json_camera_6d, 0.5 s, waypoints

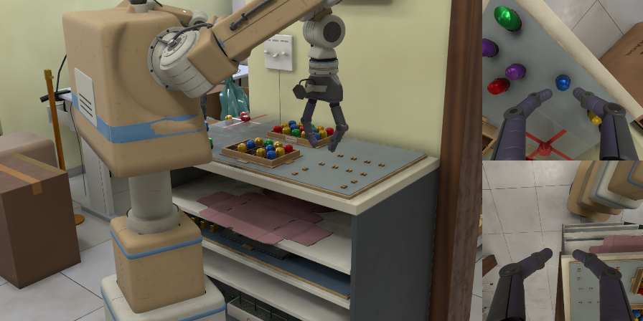R 175 -38 1222, 4 95 32, -66 -22 72, 30, tips 0 -24 146, 0 23 146. L -125 -159 1952, 4 95 32, -2 -32 95, 31, tips 0 24 146, 0 -23 147. Base. Camera 550, -4 -95 -32
{"right": {"position": [0.175, -0.038, 1.222], "rotation": [-0.752, 0.242, -0.613, -0.658, -0.218, 0.721], "gripper": 0.030, "thumb": [0.000, -0.024, 0.146], "index": [0.000, 0.023, 0.146]}, "left": {"position": [-0.125, -0.159, 1.952], "rotation": [-0.999, 0.048, -0.008, -0.023, -0.323, 0.946], "gripper": 0.031, "thumb": [0.000, 0.024, 0.146], "index": [0.000, -0.023, 0.147]}, "base": [0.000, 0.000, 0.000]}

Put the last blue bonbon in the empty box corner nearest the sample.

{"right": {"position": [0.175, -0.038, 1.222], "rotation": [-0.752, 0.243, -0.613, -0.658, -0.219, 0.720], "gripper": 0.030, "thumb": [0.000, -0.023, 0.146], "index": [0.000, 0.023, 0.146]}, "left": {"position": [-0.127, -0.131, 1.963], "rotation": [-0.999, 0.047, -0.008, -0.023, -0.324, 0.946], "gripper": 0.035, "thumb": [0.000, 0.026, 0.146], "index": [0.000, -0.025, 0.147]}, "base": [0.000, 0.000, 0.000]}
